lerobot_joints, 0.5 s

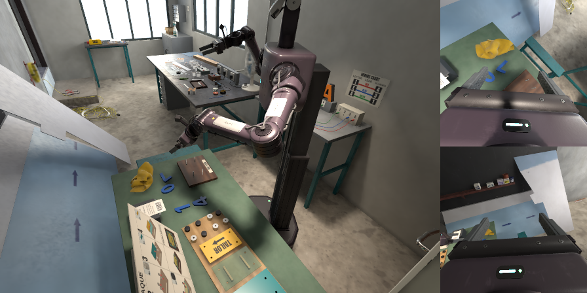R joints -12 59 61 144 -73 -9 -73, 451 -312 588, 93 23 -29, 23 -97 -2, 110. L joints 47 63 -65 113 -35 -26 -83, 546 167 254, 60 -34 -72, -34 -93 16, 110. Torso joints 888. Base. Camera 334 1091 878, 0 -82 -57, -100 -2 2
{"right_j1.pos": -11.7, "right_j2.pos": 58.7, "right_j3.pos": 61.0, "right_j4.pos": 144.2, "right_j5.pos": -73.0, "right_j6.pos": -8.9, "right_j7.pos": -72.8, "right_grip.pos": 100, "left_j1.pos": 46.6, "left_j2.pos": 63.4, "left_j3.pos": -65.1, "left_j4.pos": 113.5, "left_j5.pos": -35.0, "left_j6.pos": -26.4, "left_j7.pos": -82.9, "left_grip.pos": 100, "t1.pos": 887.5, "forward.pos": 0.0, "left.pos": 0.0, "turn_left.pos": 0.0}

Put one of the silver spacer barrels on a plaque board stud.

{"right_j1.pos": -11.8, "right_j2.pos": 58.8, "right_j3.pos": 60.9, "right_j4.pos": 144.1, "right_j5.pos": -72.9, "right_j6.pos": -9.0, "right_j7.pos": -72.8, "right_grip.pos": 100, "left_j1.pos": 46.0, "left_j2.pos": 76.8, "left_j3.pos": -89.7, "left_j4.pos": 114.1, "left_j5.pos": -14.7, "left_j6.pos": -41.1, "left_j7.pos": -66.9, "left_grip.pos": 100, "t1.pos": 887.3, "forward.pos": 0.0, "left.pos": -0.1, "turn_left.pos": 0.0}
